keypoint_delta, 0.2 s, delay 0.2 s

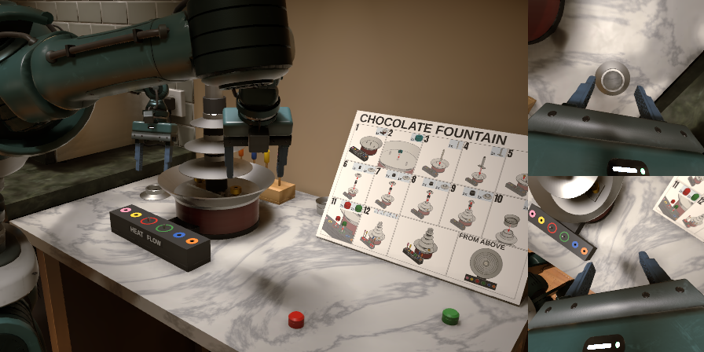R -14 274 834, -4 91 42, 100 0 9, 78. L -295 411 1262, -6 97 -24, -97 -1 23, 70. Base. Camera 487, 0 32 95, 100 -1 0

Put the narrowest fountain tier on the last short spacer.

R500500500 L502508497508500500491500505
